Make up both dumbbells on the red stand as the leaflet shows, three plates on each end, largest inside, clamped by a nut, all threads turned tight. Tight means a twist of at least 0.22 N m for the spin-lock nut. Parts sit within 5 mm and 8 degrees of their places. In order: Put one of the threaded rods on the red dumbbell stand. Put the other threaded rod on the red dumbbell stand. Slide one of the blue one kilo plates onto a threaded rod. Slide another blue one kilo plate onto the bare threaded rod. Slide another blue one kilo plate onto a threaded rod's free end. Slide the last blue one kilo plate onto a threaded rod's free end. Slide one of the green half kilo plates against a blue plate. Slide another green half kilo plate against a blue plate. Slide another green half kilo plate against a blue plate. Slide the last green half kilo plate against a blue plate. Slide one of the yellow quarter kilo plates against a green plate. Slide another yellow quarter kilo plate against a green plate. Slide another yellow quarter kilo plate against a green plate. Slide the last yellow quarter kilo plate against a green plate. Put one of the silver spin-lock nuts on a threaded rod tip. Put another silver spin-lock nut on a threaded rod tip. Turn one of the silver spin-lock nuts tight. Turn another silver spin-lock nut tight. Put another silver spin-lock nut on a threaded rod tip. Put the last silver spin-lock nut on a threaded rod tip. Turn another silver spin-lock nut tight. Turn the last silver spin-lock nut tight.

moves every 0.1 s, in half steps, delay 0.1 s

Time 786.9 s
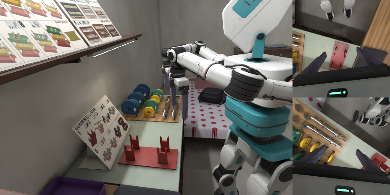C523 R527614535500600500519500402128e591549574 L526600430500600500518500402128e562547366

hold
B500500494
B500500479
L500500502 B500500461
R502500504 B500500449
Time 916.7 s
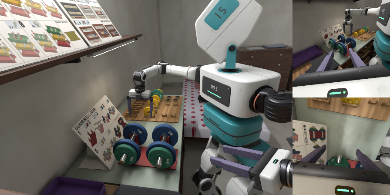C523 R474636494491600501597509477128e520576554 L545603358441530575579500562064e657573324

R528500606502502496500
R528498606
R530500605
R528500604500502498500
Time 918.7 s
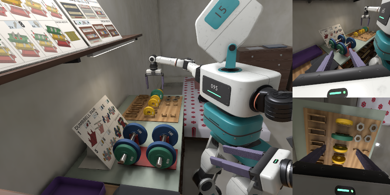C523 R505635610500600499596500474128e572581578 L545603358441530575579500562064e657573324

R512512549
R503510524
hold
hold
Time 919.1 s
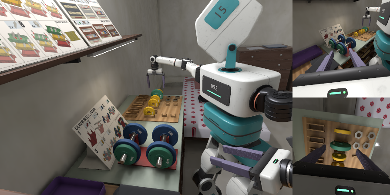C523 R507637619500600499596500473128e569580578 L545603358441530575579500562064e657573324

hold
hold
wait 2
R500502500
hold
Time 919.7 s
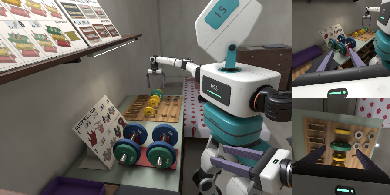C523 R507637619500600500596500473128e569580578 L545603358441530575579500562064e657573324

hold
hold
R498516500
R498538500500498500500
R498564500
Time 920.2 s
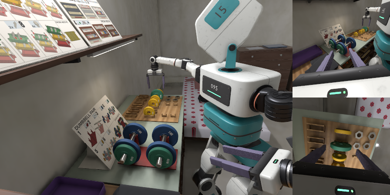C523 R507639619500600500596500473128e569580578 L545603358441530575579500562064e657573324

R498582500500500502500
R500584500
R500574500
R500550500
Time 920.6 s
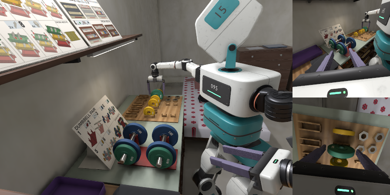C523 R507655619500600500596500473128e569581578 L545603358441530575579500562064e657573324

R500528500
R500512500
hold
hold
